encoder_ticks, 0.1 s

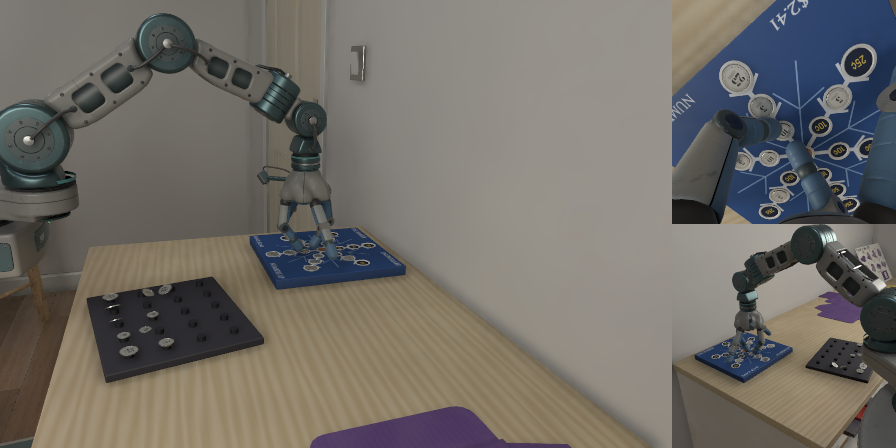R joints 35 -34 47 76 0 55 -6, 677 -102 42, 2 0 -100, 100 8 2, 14, tips 0 -16 158, 124 0 138, 0 16 157, -124 0 138. Torso joints 547. Base. Camera 321 -1077 403, 38 88 -29, 92 -39 3
2442,1663,2583,2917,2051,2679,1982,14,0,-16,158,124,0,138,0,16,157,-124,0,138,547,0,0,2048

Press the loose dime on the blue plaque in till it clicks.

2477,1620,2573,2930,2043,2636,1997,14,0,-16,158,124,0,138,0,16,157,-124,0,138,547,0,0,2048
